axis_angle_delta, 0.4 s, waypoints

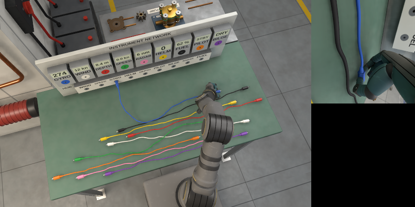R 487 -291 3, -11 -72 -69, 99 -5 -11, 6, tips 14 25 90, 15 50 92, 5 37 62. Base. Camera 71 149 1181, 35 -10 -93, -29 -96 -1

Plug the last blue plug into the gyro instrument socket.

position: -0.1 0.1 -0.1; rotation: 0.75 0.47 0.47 0.5; gripper: 0.0; thumb: 0.2 2.1 -1.2; index: 0.5 -2.0 -1.5; middle: 0.0 0.0 -0.3
base: 0.0 0.0 0.0
